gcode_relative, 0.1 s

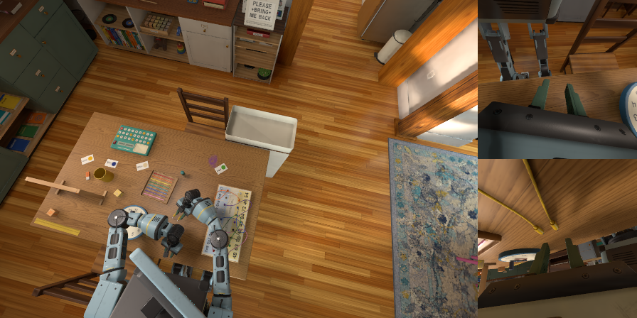R 473 134 64, -60 37 -70, -52 -85 -1, 32. L 253 116 113, -60 22 -77, 34 94 1, 32. Base. Camera 446 -217 1417, 34 4 -94, 21 -98 4

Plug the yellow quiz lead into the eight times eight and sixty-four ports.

T1 G91 G1 X-0.9 Y1.0 Z-2.5 A-0.5 B-0.5 C-0.7 S31.6
